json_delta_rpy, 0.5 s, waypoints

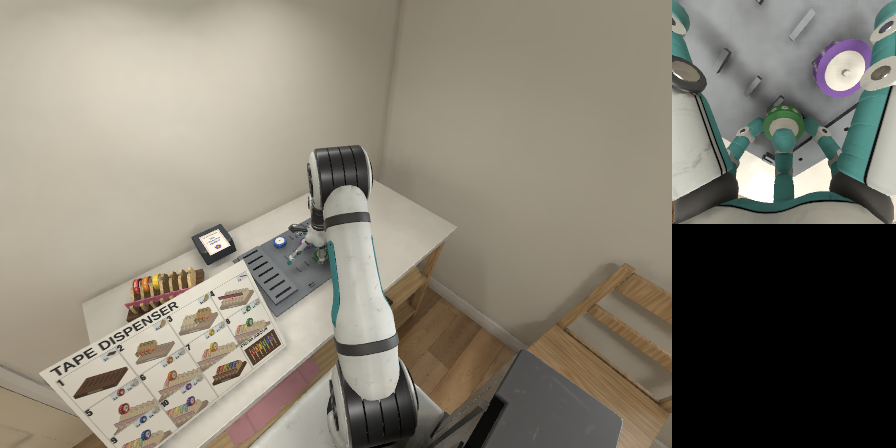R 555 -286 812, 5 4 -100, -20 -98 -5, 98, tips 0 -119 127, 112 -37 129, 20 25 148, 12 -17 93, -31 -11 148. Base. Camera 4 129 1599, 54 -50 -68, -67 -74 0

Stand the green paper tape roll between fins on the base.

{"arm": {"position": {"x": 0.3, "y": 0.3, "z": 11.8}, "rotation": {"roll": 0.7, "pitch": 0.3, "yaw": 0.1}, "grip": 0.53, "thumb": {"thumb_x": 0.0, "thumb_y": 0.8, "thumb_z": 0.3}, "index": {"index_x": -0.1, "index_y": 0.1, "index_z": -0.7}, "middle": {"middle_x": -9.1, "middle_y": -5.1, "middle_z": -3.1}, "ring": {"ring_x": 0.2, "ring_y": 0.2, "ring_z": 0.3}, "little": {"little_x": 7.0, "little_y": 7.1, "little_z": -3.0}}, "base": {"forward": -0.1, "left": -0.4, "turn_left": 0.0}}
